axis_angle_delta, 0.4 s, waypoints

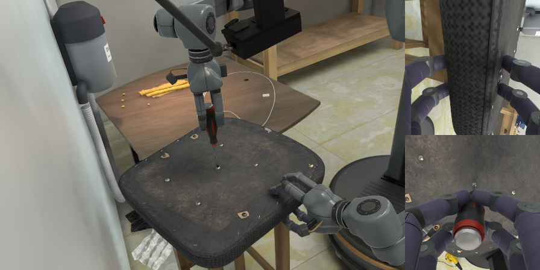R 683 -322 364, 0 0 -100, -62 -78 0, 1, tips 23 -11 174, 22 9 173, -22 7 172, -22 -10 173. L 647 -111 167, -11 -90 -42, -5 -42 91, 64, tips 22 46 175, 22 -37 175, -22 -37 175, -22 45 175. Camera 1243 319 873, -53 -65 -54, -71 69 -14

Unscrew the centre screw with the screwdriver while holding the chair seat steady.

right position: 0.0 0.0 -0.4; rotation: 0.01 -0.03 1.00 2.0; gripper: 0.0; thumb: -0.1 0.9 -0.4; index: 0.0 -1.3 -0.6; middle: 0.0 -1.0 -0.5; ring: 0.0 1.2 -0.5
left position: 0.0 0.0 -0.2; rotation: 0.90 -0.36 -0.22 1.1; gripper: 4.9; thumb: 0.0 -3.1 -0.8; index: 0.0 4.4 -1.7; middle: 0.0 4.2 -1.7; ring: 0.1 -4.8 -1.6
